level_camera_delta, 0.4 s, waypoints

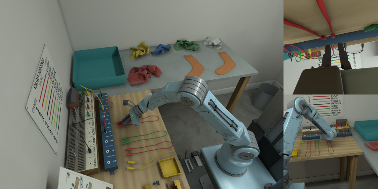R -98 825 646, -79 57 -22, 26 0 -97, 17. Base. Camera 865, 0 69 72, 100 0 0

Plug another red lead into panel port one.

R478525493499506500500 B500499500
